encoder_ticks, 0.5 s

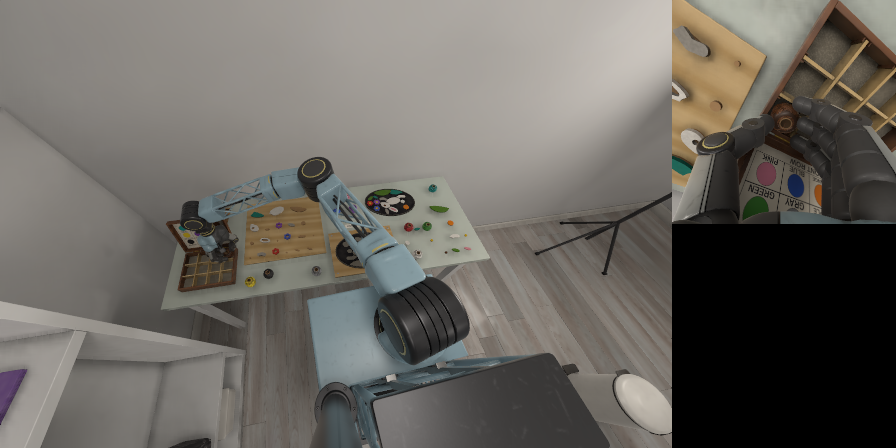R joints -11 95 78 81 -93 77 -24, 555 591 58, -1 1 -100, -45 89 1, 30, tips 0 -25 176, 30 20 178, 0 28 179, -30 21 177. Torso joints 712. Base. Head -12 57. Camera 8 189 989, 53 -11 -84, -20 -98 0
1919,3128,2933,2969,994,2923,1777,30,0,-25,176,30,20,178,0,28,179,-30,21,177,712,0,0,2048,1915,2699

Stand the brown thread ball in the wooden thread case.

1922,3122,2934,2975,999,2924,1780,33,0,-28,176,30,22,178,0,29,179,-30,23,177,711,0,0,2048,1915,2699
